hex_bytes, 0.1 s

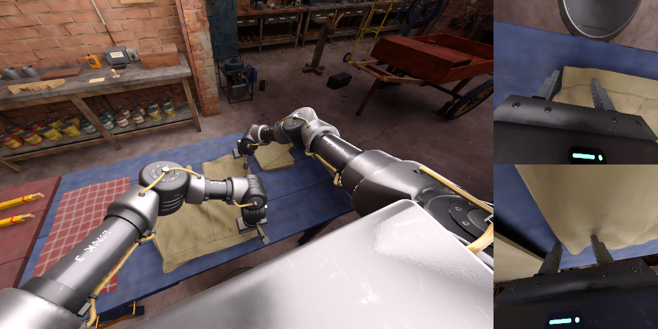R -35 708 637, -18 85 49, -94 0 -35, 55. L 18 711 215, 0 100 -3, -96 -1 -29, 58. Base. Camera 1506, 0 78 63, 100 0 0

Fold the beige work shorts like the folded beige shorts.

8008008008008008008F0800800800800800800888800800800
